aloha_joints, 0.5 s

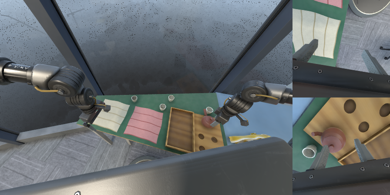R joints 86 83 -113 121 -66 -14 88, 313 -500 132, 0 0 -100, -61 79 0, 63. L joints 103 29 -116 130 -68 -3 -109, 400 205 221, 0 0 -100, -89 45 0, 110. Torso joints 825. Base. Camera 124 -12 733, 60 -10 -79, -16 -99 0
[1.802, 0.510, -2.021, 2.274, -1.189, -0.055, -1.900, 1.00, 1.507, 1.444, -1.979, 2.107, -1.159, -0.238, 1.531, 0.58, 0.825, 0.000, 0.000, 0.000]

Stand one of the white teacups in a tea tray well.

[1.802, 0.510, -2.021, 2.274, -1.189, -0.055, -1.901, 1.00, 1.396, 1.493, -2.022, 2.298, -1.084, -0.407, 1.623, 0.68, 0.825, 0.000, 0.000, 0.000]
